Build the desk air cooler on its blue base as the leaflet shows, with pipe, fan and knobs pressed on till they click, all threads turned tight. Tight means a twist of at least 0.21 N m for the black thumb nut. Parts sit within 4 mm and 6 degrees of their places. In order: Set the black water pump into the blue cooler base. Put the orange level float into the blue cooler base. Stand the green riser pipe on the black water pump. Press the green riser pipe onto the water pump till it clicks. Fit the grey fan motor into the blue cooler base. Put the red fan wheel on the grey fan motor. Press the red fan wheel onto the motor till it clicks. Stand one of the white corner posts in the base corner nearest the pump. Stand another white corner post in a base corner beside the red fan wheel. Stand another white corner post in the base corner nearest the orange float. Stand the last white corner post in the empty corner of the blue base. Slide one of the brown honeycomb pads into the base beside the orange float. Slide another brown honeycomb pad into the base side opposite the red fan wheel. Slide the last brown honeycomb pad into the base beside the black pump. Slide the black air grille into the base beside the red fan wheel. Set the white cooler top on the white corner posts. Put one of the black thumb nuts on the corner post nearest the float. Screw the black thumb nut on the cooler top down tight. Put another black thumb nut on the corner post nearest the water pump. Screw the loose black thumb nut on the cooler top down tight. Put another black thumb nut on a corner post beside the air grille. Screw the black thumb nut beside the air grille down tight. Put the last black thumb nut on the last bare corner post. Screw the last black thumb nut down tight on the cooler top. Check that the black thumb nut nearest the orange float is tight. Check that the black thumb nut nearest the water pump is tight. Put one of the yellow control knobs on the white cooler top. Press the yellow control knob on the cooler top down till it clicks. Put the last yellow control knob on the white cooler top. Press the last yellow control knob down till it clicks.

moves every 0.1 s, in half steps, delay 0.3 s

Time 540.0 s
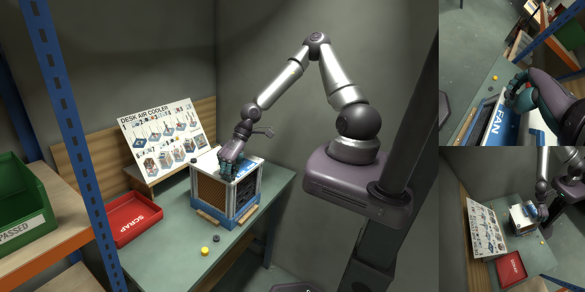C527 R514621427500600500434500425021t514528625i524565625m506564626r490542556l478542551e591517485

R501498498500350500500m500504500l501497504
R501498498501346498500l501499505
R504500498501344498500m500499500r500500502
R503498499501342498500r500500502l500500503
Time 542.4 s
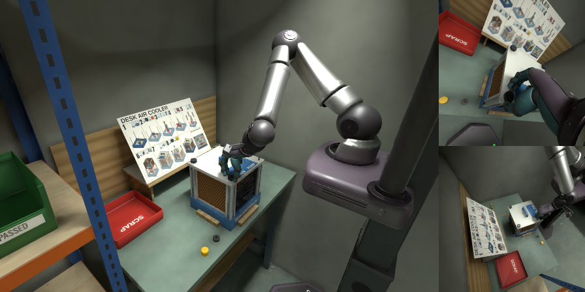C527 R513621427500600500434500575035t515522624i524572625m506572625r490540566l479539560e562514470

R504498500499350502500
R502496501498354503500
R499494502498354503500
R501492503497352501500
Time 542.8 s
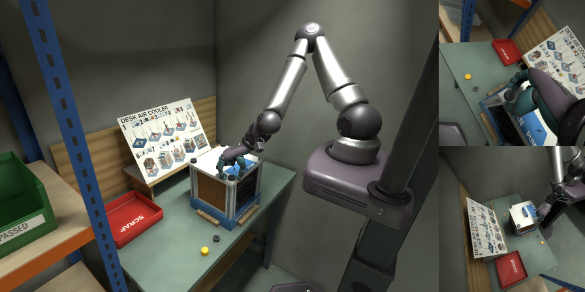C527 R514621426501600501400501504035t515522624i524572625m506572625r490540566l479539560e582508476

R501494505498348499500
R505496508501346498500e413518473
R505498508501346498500e409536484
R505498508502346497500
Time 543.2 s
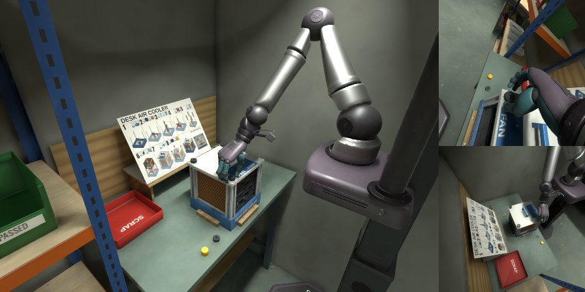C527 R513621425499600501426499433035t515522624i524572625m506572625r490540566l479539560e580498465

R504498505502346497500
R502498504502346497500
R501500503501344498500
R499500502501344498500
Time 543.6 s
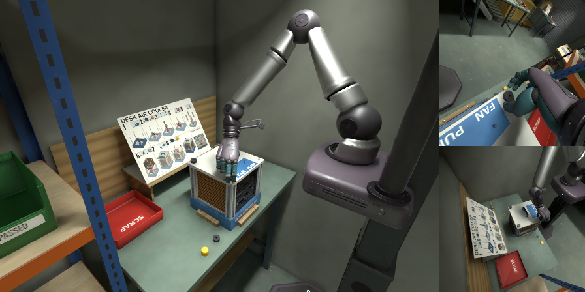C527 R514621426498600500497500400035t515522624i524572625m506572625r490540566l479539560e567501461

R497498501501344498500e422530448
R496498500503346499500
R497498498503346499500
R497500498503368499500
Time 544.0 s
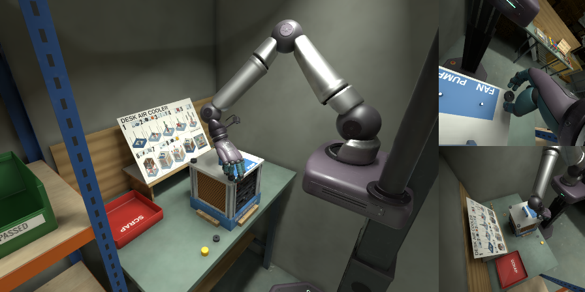C527 R514621426499600500570500429035t515522624i524572625m506572625r490540566l479539560e555508458

R499502497501398498500e475506468
R498502499501436498500
hold
R501500498
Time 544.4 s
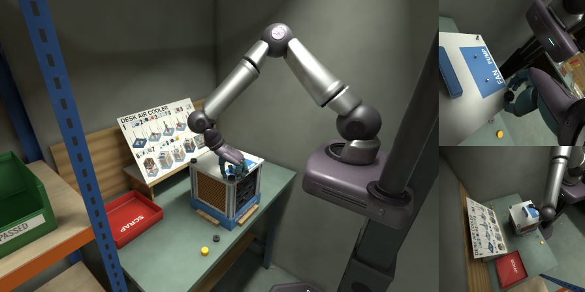C527 R514621427499600500600501500035t515522624i524572625m506572625r490540566l479539560e546510450

hold
hold
hold
R503500499499500502500t500502500i500499500m500498500
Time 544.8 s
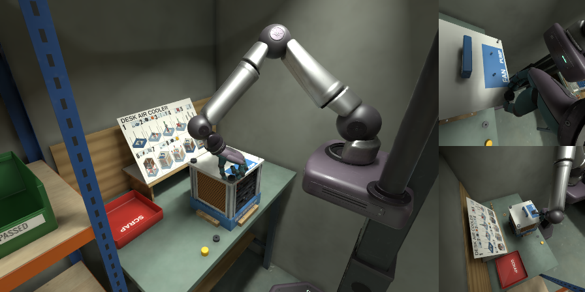C527 R514621427500600500596500528035t515522624i524572625m506572625r490540566l479539560e544511448

R504502500t500505500i500496500m500495500
Rt500505500
R504500500499504502500t500505500i500496500m500495500
R503500499500524500500t500504500i500496500m500495500
R503498499500550500500t500504500m500495500
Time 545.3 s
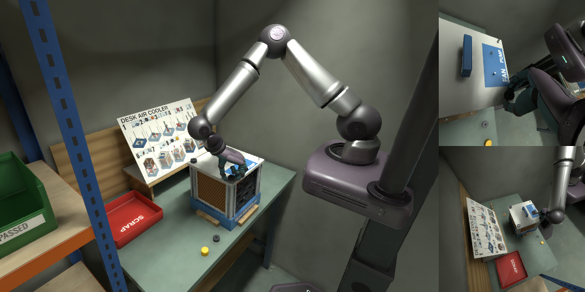C527 R514622426500600500596500528031t515524624i524570625m506569625r490540566l479539560e544511447

R504500500500588500500t500499500i500496500m500498500
R504498500499618502500m500501500
R503498502499642502500t501502499i500501500m500499499
R502498501497652501500t502511498i499499500m500496499r500500499l500500499
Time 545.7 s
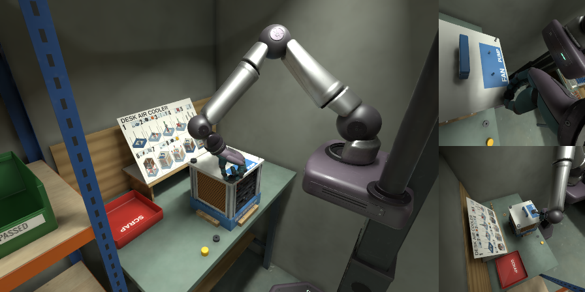C527 R514622426500600500598500519022t515528625i524566625m506564626r490540566l479539560e544511448

R502498501497658501500t502517496i499496499m499492498r500500497l500500497
R502498501498658499500t502519495i499492498m499490497l501500497
R504498500498660499500r500500497
R504498500497660501500t503518495r500500497l501501498
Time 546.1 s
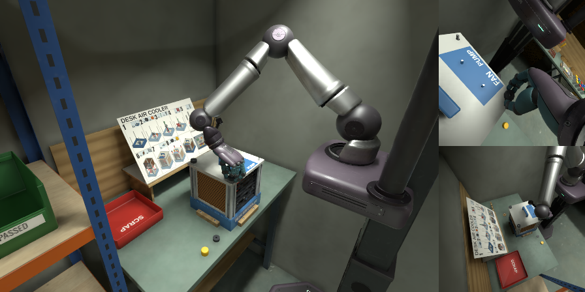C527 R514622426499600500590501456022t514527624i524565625m507564625r490540566l479539560e550511455

R504498500497660501500l500500498
R504498500497660501500r500500497l500500498
R503496499497660501500l500500498
R503496499497658501500r500501497l500501498
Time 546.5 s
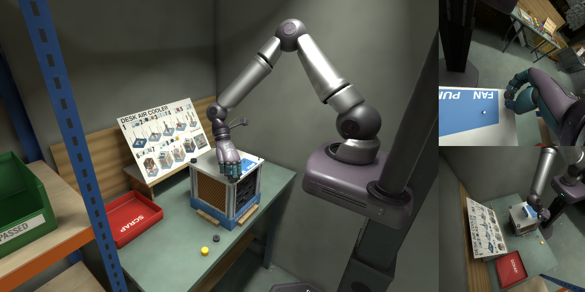C527 R514622426499600501529501404019t514529624i524564625m506562625r490540562l479540556e562506462

R503498499497656501500
R506500501500654500500m500493497l500501498
R506498501501652498500r499501498e551550571
R507498500501652498500e509564566
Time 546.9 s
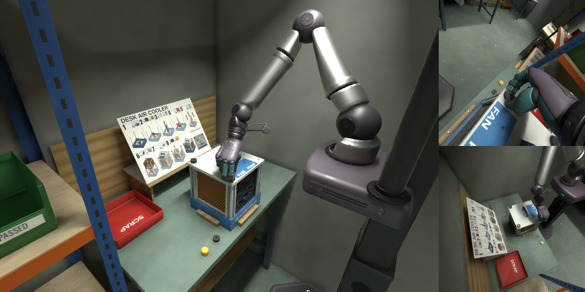C527 R513622426499600500449499414019t514528624i524563625m506561625r490540559l479540554e576500465

R507498500500654500500
R507496500499656502500r500502499l500501499
R505496499501658503500e370550482
R505496499502658501500
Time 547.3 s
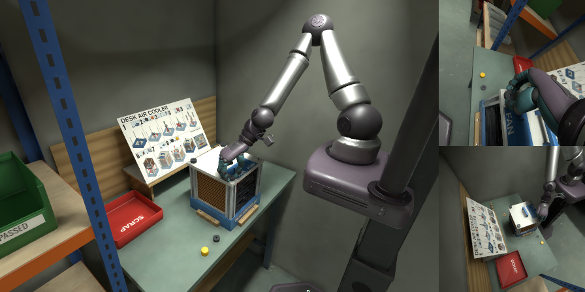C527 R513622426500600500403500476019t513528624i524563625m506561625r490542556l478541552e584504473

R504496498502658501500
R504496498503658499500e366546439
R504496498503658499500
R504496498503658499500
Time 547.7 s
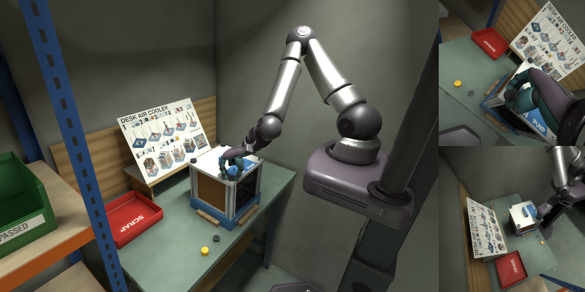C527 R513622427500600498416501554019t514529624i524564625m506562625r490543556l478542551e570512474

R504496498501658498500
R504496498501658498500e446550481
R503498499501658498500t505519495i498492498
R503498499499658497500
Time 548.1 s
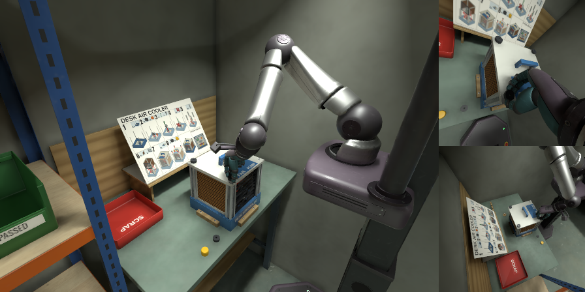C527 R514622426499600499482501598019t513529624i524563625m506562625r490543556l478542551e552519465

R503496499499658497500
R503496499498658499500
R502498501498660499500e527530547
R503498502498660499500e545534565
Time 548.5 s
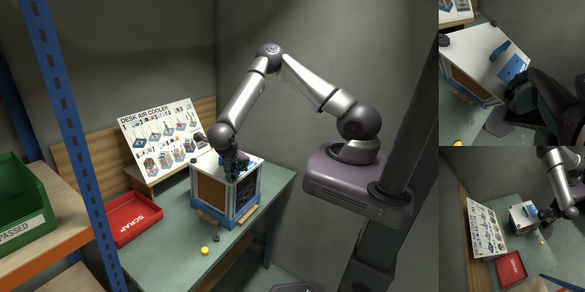C527 R514622426499600500560501580019t514529625i524564625m506562625r490543556l478542551e545526463

R503498502498660499500
R503496502498660499500
R503496502498660499500e593500571
R503498502498660499500e613518583
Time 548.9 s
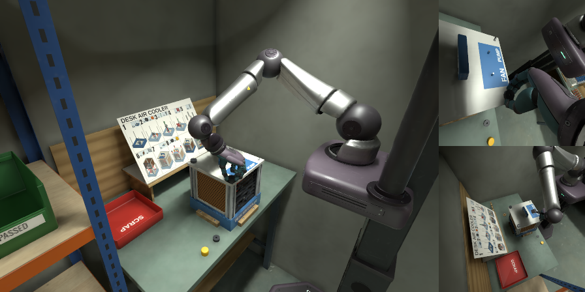C527 R514622426499600500599501511019t514529625i524564626m506562625r490543556l478542551e547530469

R503498502498660499500e632534590
R503498502497660501500e644530583
R503496502497660501500e649516567
R504496500497660501500
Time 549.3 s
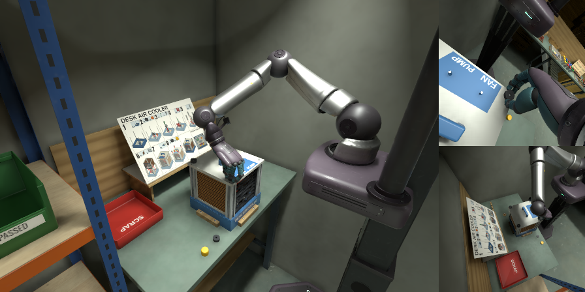C527 R514622426499600501576501435019t514529625i523564625m506562625r490543556l478542551e560531480

R504496500497660501500e618434506
R504498500496658502500
R505498499498650503500
R507498497498642503500
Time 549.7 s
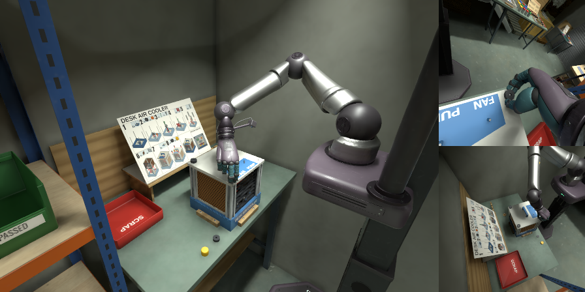C527 R513622426500600501503501400019t513529625i524564626m506563626r490543556l478542551e580534491

R505496499498620503500
R504496500498582503500
R504496500500546504500
R504496500501520503500
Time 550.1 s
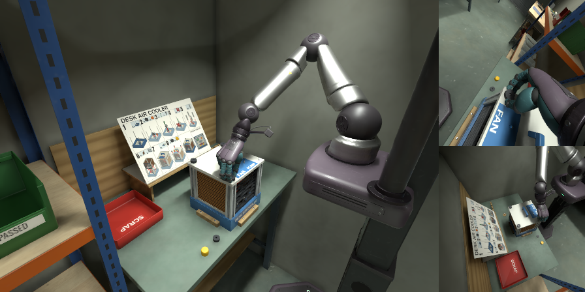C527 R514622426501600501431501428019t513530625i524564626m506563626r490543556l478542551e588514482

hold
Rt505517494i498490496m500491496
hold
R504496498500498500500t503510497i499494498m500494498
